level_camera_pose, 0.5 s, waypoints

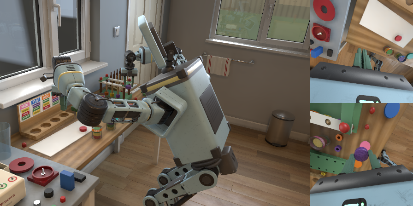R -129 668 1863, 0 100 0, 99 0 16, 40. L -374 559 1181, 0 100 -1, 22 1 97, 3. Base. Camera 832, 3 39 92, 100 -9 0
R468667716500600500599500516040 L407640545500600499522501597003 B500500500

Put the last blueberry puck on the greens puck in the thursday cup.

R491674759500600500599500516037 L407640545500600499522501597006
